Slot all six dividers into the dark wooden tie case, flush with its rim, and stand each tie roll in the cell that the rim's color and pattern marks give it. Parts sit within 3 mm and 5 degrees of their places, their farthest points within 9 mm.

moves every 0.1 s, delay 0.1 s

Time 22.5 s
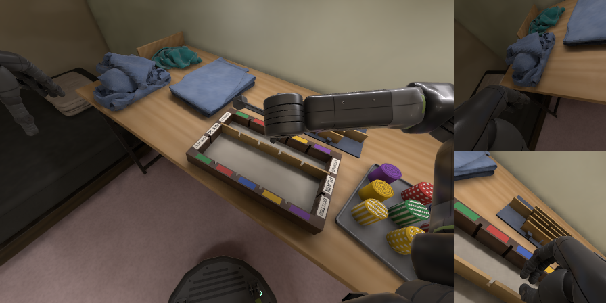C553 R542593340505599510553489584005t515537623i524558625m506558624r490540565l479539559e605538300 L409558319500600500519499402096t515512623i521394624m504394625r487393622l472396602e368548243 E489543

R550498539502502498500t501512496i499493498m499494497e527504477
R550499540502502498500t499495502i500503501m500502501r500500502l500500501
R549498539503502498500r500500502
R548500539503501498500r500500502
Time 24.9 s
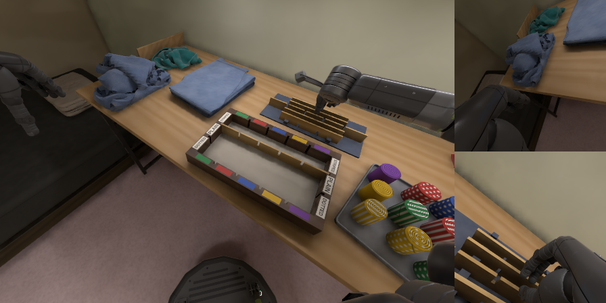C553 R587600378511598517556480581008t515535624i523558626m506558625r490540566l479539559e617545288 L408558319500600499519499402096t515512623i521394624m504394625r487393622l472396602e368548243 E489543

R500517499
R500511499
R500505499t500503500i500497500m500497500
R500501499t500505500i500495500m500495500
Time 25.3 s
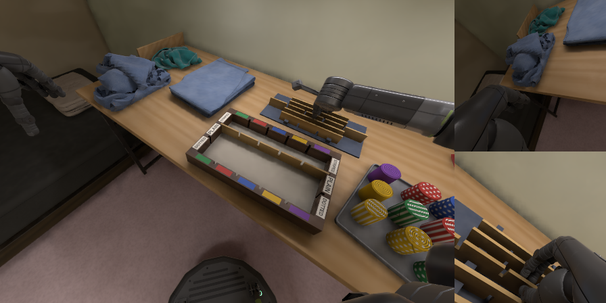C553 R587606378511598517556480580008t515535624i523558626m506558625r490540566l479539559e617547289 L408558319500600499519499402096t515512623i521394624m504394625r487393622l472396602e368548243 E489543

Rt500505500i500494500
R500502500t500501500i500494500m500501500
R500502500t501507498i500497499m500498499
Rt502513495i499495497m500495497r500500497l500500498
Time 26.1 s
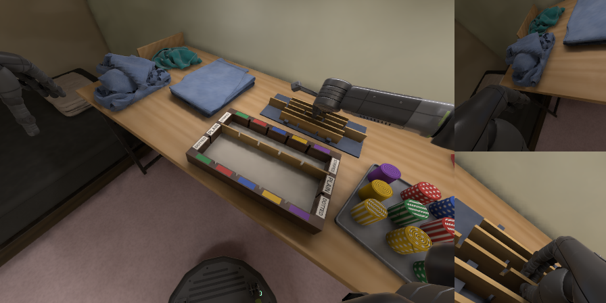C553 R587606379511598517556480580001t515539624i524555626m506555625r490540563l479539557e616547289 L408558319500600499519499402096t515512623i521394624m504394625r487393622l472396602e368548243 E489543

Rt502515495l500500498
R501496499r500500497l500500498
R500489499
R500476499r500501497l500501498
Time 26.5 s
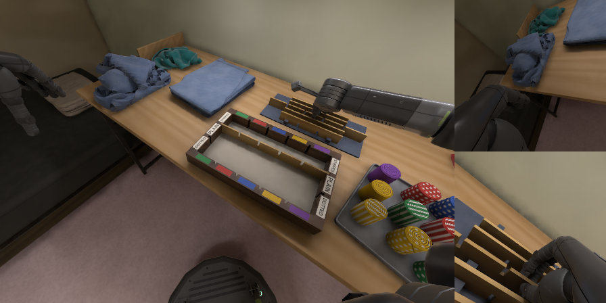C553 R587606378511598517556480580001t515539624i525555625m506555625r490540560l479539554e616547289 L408558319500600499519499402096t515512623i521394624m504394625r487393622l472396602e368548243 E489543

R500463499
R497455496e502486496
R491451490t502516494r499501499l500501499e500481497
R480458481499499500500e500483497
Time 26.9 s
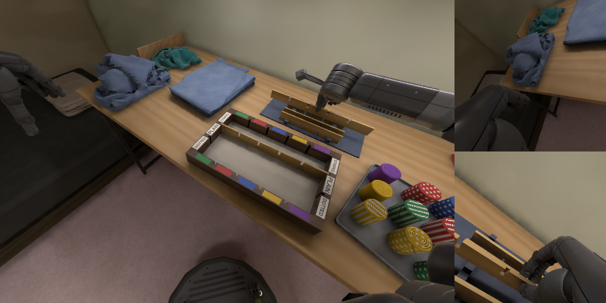C553 R587595378511598517556480580001t515539624i524554625m506555625r490541557l479540552e617544288 L408558319500600499519499402096t515512623i521394624m504394625r487393622l472396602e368548243 E489543

R469473471498499501500
R461490463497499501500r500501499l500501499
R458498460497499501500
R457499459497499501500
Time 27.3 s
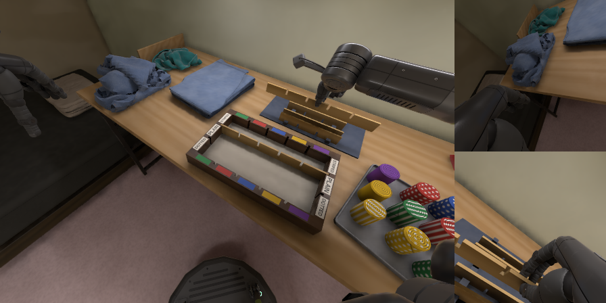C553 R575584367510598515555482581001t515539624i524554625m506555625r490542556l478542551e617540288 L408558319500600499519499402096t515512623i521394624m504394625r487393622l472396602e368549243 E489543

R457500459497499502500e489493511
R457499459497499502500e486490513
R457499459497499502500
R457499459497499501500
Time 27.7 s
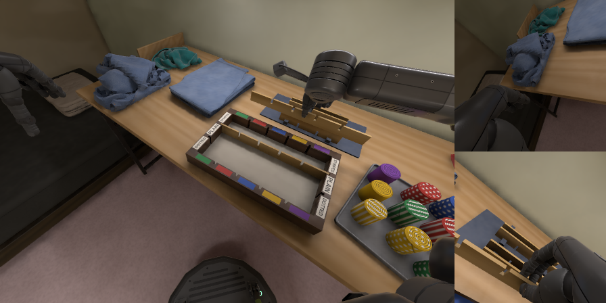C553 R561584353508599512554485583001t515539624i524554625m506555625r490542556l478542551e614537290 L408558319500600499519499402096t515512623i521394624m504394625r487393622l472396602e368548243 E489543

R457500459497499501500
R457500459497499502500e470484522
R457499460497499502500e466471518
R458502460497499501500e460460516
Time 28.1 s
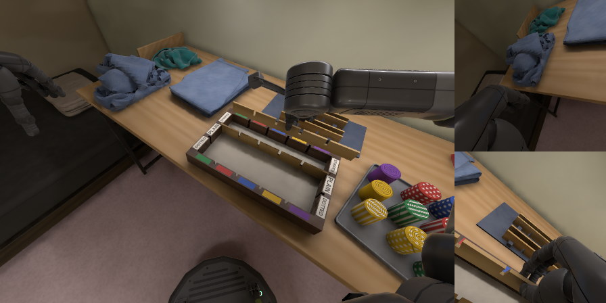C553 R543584336506599509553489584001t515539624i524554625m506555625r490542556l478542551e602530299 L408558319500600499519499402096t515512623i521394624m504394625r487393622l472396602e368548243 E489543

R460507462497499501500e454460514
R468513468e459470512
R478515477e468484510
R488512487
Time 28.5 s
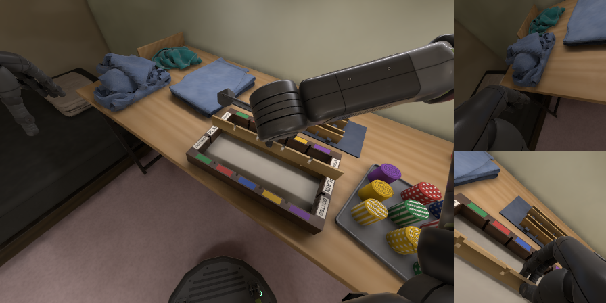C553 R529587323505600506553492585001t515539624i524554625m506555625r490542556l478542551e587519304 L408558319500600500519499402096t515512623i521394624m504394625r487393622l472396602e368548243 E489543

hold
R500501498
hold
hold
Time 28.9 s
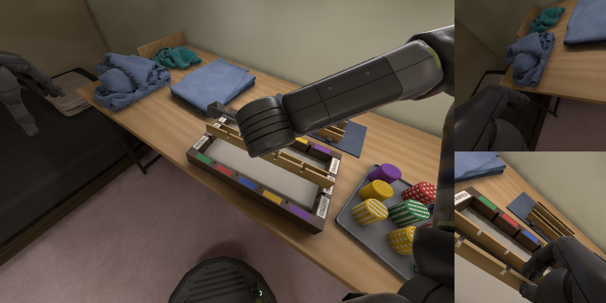C553 R527590321505600506553492585001t515539624i524554625m506555625r490542556l478542551e585519305 L408558319500600499519499402096t515512623i521394624m504394625r487393622l472396602e368548243 E489543

hold
hold
R501499500
R502500500
Rt503516494r500501500
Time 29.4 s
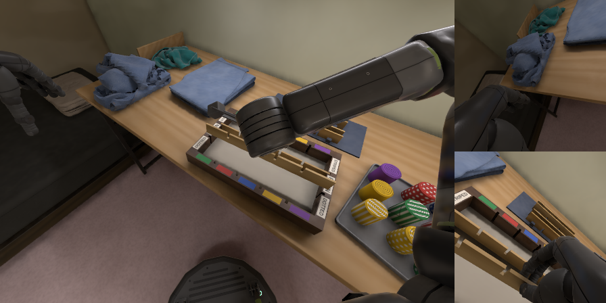C553 R527590321505600506553492585001t515539624i524554625m506555625r490542556l478542551e585519305 L408558319500600500519499402096t515512623i521394624m504394625r487393622l472396602e368548243 E489543

hold
hold
R501504499499501501500
R501509499498502501500
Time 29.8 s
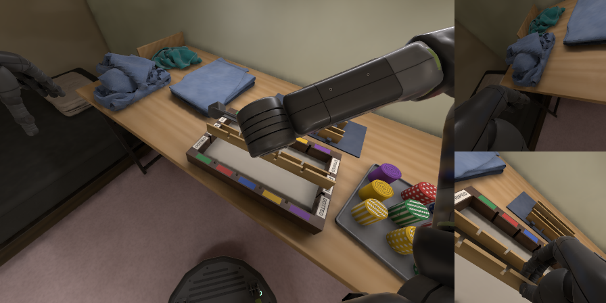C553 R527590321505600506553493585001t515539624i524554625m506555625r490543556l478542551e585519305 L408558319500600499519499402096t515512623i521394624m504394625r487393622l472396602e368548243 E489543

R501511500
R501510500499501500500
R501508499
R501508499
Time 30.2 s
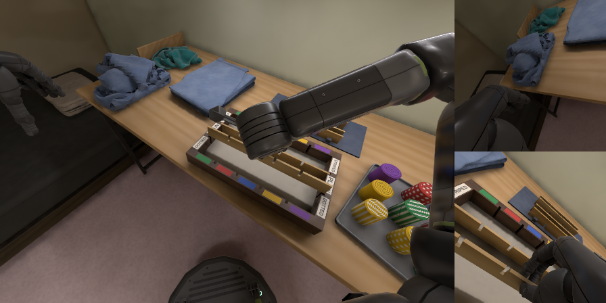C553 R527594321504600503554495584001t515539624i524554625m506555625r490543556l478542551e585521306 L408558319500600499519499402096t515512623i521394624m504394625r487393622l472396602e368548243 E489543

R501507499
R501506499
R501504499
hold
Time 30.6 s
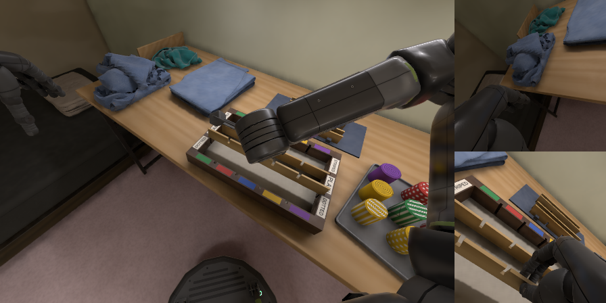C553 R527597321504600504555494584001t515539624i524554625m506555625r490543556l478542551e584523307 L408558319500600500519500402096t515512623i521394624m504394625r487393622l472396602e368548243 E489543

hold
hold
R501505499
R501508499
R501511499
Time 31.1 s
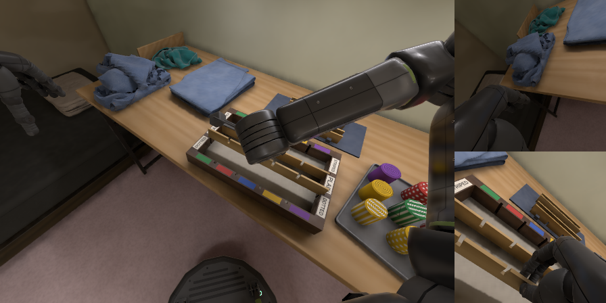C553 R527598321504600504554494584001t515539624i524554625m506555625r490543556l478542551e584524308 L408558319500600500519499402096t515512623i521394624m504394625r487393622l472396602e368548243 E489543

R500511499
R500512499499500499500
R500514499
R500515499499500499500
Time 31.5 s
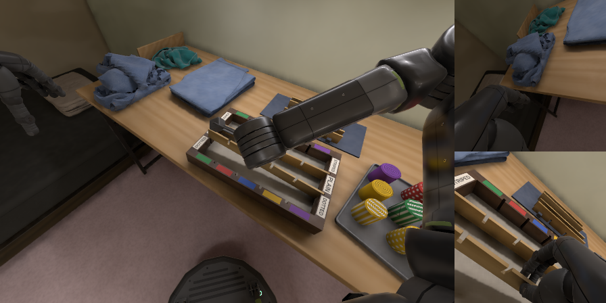C553 R527602321505600503555494584001t515539624i524554625m506555625r490543556l478542551e583526309 L408558319500600499519499402096t515512623i521394624m504394625r487393622l472396602e368548243 E489543

R501514499
R501510499
hold
hold
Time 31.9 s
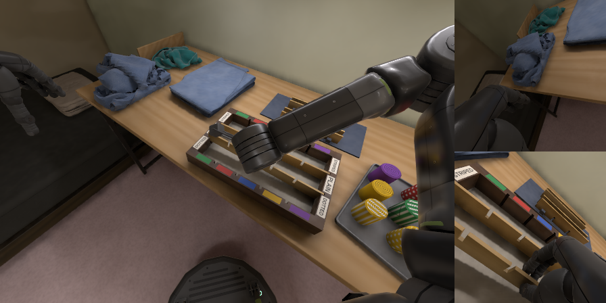C553 R527605321506600503554494584001t515539624i524554625m506555625r490543556l478542551e582528310 L408558319500600500519499402096t515512623i521394624m504394625r487393622l472396602e368548243 E489543

hold
R501505499t504524489i496488495m499489494
R501507499t505530485i496485493m499486492e495501501
R501509499t505531485
R501508499t505530485m498486493
hold
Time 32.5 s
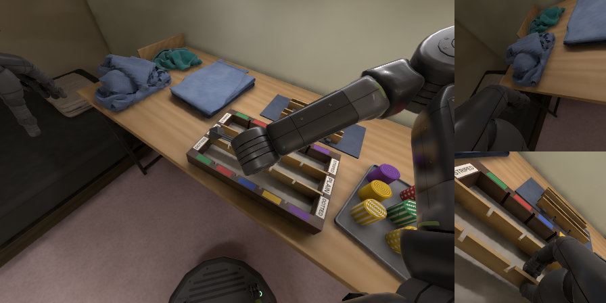C552 R527607322506600503555494584000t516540624i524554625m509554624r490543556l478542551e581529311 L408559320500600500519500402096t515512623i521394624m504394625r487393622l472396602e368549243 E489543

hold
hold
hold
R501505499
R501506499
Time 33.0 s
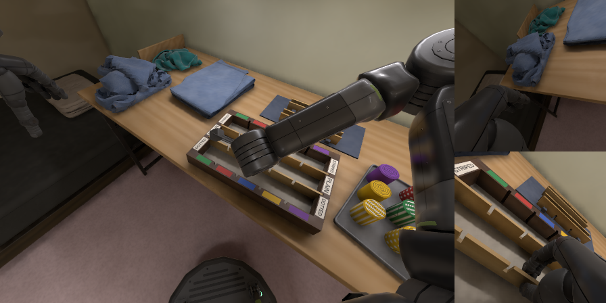C552 R527608322506600503555494584000t516540624i525554625m509555624r490543556l478542551e581530311 L408559320500600499519499402096t515512623i521394624m504394625r487393622l472396602e368549244 E489543

R501506499
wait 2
R500504500t502516494i497492497m497492497
Rt500499500i500499500m500499500
Ri500501500m500501500
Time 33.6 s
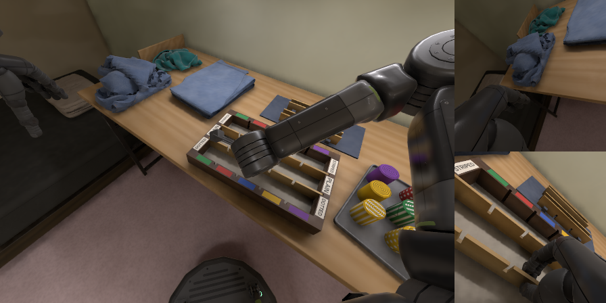C552 R527609322506600503555494584000t515539624i524554625m509555625r490543556l478542551e580530312 L408559320500600500519499402096t515512623i521394624m504394625r487393622l472396602e368549244 E489543

R501503499t501499500i501502500m501501500
Rt500499499i500502499m501502499
Rt500498500i500503500m501503500
Rt500497500i500503500m501504500
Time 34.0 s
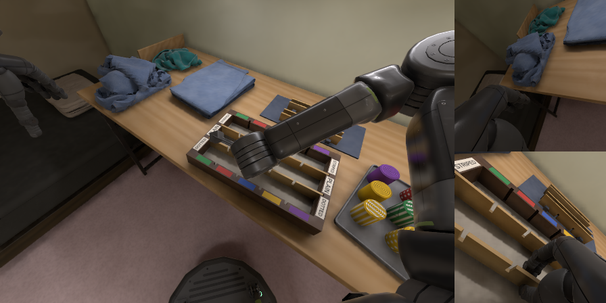C552 R527610322506600503554495584005t516537624i525557625m510557625r490543556l478542551e580531311 L408559320500600499519499402096t515512623i521394624m504394625r487393622l472396602e368549243 E489543

Rm500503500r500500501l500500501
R501495499i499502500m498502500r500497503l501498503
R501486499t500499500m497501500r500498506l501497504
R502471501t500503499i499499500m496499500r500498509l501497508
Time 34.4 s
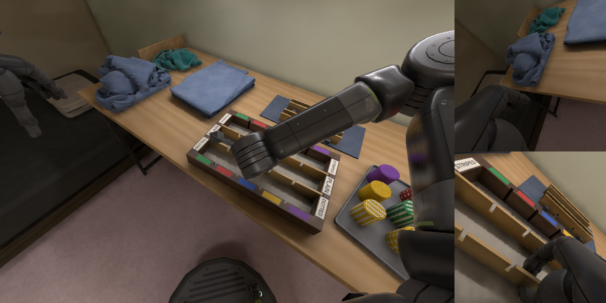C552 R527609322506600503554495584011t516534624i524560625m509560625r490541558l478541553e581530311 L408559320500600500519499402096t515512623i521394624m504394625r487393622l472396602e368549243 E489543

R504457503t500508498i499497499m497496499r500500505l500499505
R513457512t500501500i500501500m499500500r500500504l500500504
R527471526t500505499i499499500m500498500r500500501l500501500e535488478
R539487538501501500500t501508497i499496499m500496498r500500497l501501498
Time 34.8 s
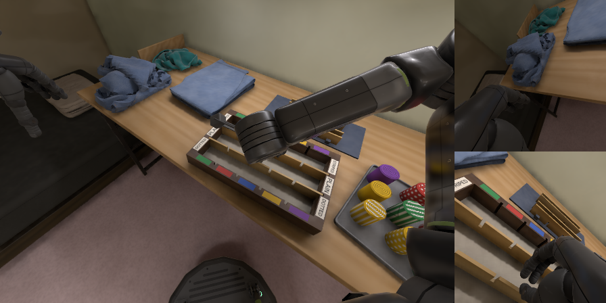C552 R528597323506600503554495584004t516539623i524558624m506558624r490540565l478539559e586524307 L408559320500600500519499402096t515512623i521394624m504394625r487393622l472396602e368549243 E489543

R545496543t501512496i499494498m500494498r500500497
R545498543502501500500t499496502i501502501m500501501r500500501l500499501
R545499543t499497501i500501500m500501501r500500502l500499501
R544499543t499491503i501502501m500503502l500500502e526509482
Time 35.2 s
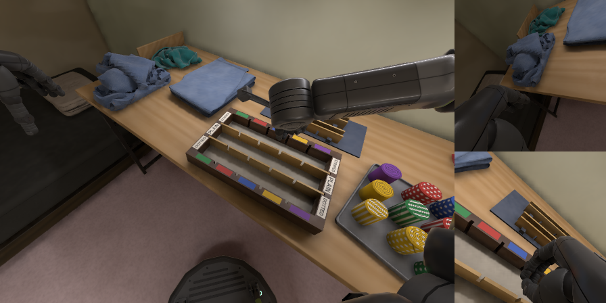C553 R546592340505600504555494583000t516542622i523557625m506556624r490540564l479539558e604526296 L408557319500600500519499402096t515512623i521394624m504394625r487393622l472396602e368548243 E489543

R543499542502500500500m500502501r500500501l500500501
R544499543
R544500542502500500500
R544500542502501500500e510509493
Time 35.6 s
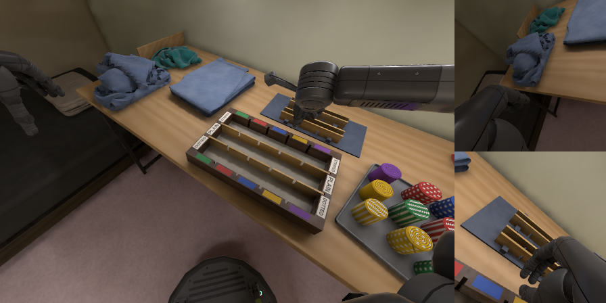C553 R562592356505600505555493583007t515536624i524558625m506558625r490540566l478539559e612530291 L408557319500600500519499402096t515512623i521394624m504394625r487393622l472396602e368548243 E489543

R544499543e506506496
R543499543502501500500e501503500
R542499542
R542502542502500500500
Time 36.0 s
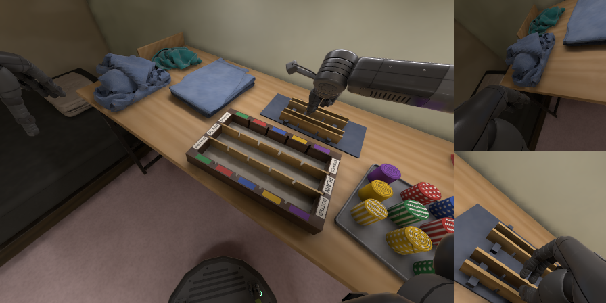C553 R579593373505600506556492582007t515536624i524558625m506558625r490540566l478539559e613532290 L408558319500600500519500402096t515512623i521394624m504394625r487393622l472396602e368548243 E489543

R540507541e495515509 Le500501501
R534512534502500500500
R524515525
R513511514
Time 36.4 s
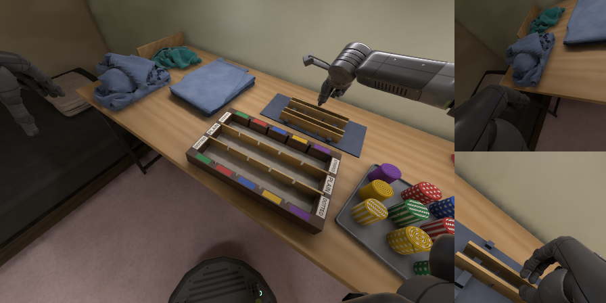C553 R592595386505600507556491582007t515536624i524558625m506558625r490540566l478539559e612536292 L408557319500600499519499402096t515512623i521394624m504394625r487393622l472396602e368548243 E489543

R504506505
hold
hold
hold
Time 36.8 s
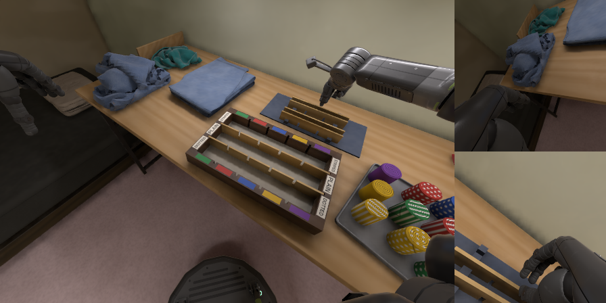C553 R596598390505600508556490582007t515536624i524558625m506558625r490540566l478539559e611538294 L408557319500600500519500402096t515512623i521394624m504394625r487393622l472396602e368548243 E489543

hold
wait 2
R498498499
hold
hold
